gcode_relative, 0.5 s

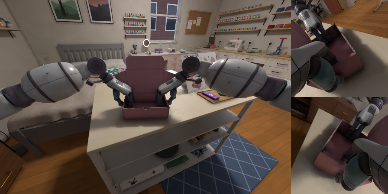R 758 -105 834, 0 0 -100, -4 100 0, 3, tips 21 46 151, 29 69 152, 6 70 151. L 743 132 835, 1 -1 -100, -4 100 -1, 4, tips 21 -49 150, 28 -74 153, 6 -74 153. Base. Head 1 32. Camera 283 2 1182, 85 2 -53, 2 -100 0

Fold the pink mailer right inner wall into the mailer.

T1 G91 G1 X0.0 Y0.0 Z0.0 A0.0 B0.0 C0.0 S0.0
T2 G91 G1 X-1.2 Y-0.1 Z13.9 A0.2 B-0.1 C0.1 S13.5
T2 M100 (thumb) 0.4 8.8 0.5
T2 M100 (index) -0.1 -8.2 0.4
T2 M100 (middle) -0.1 -7.7 0.3
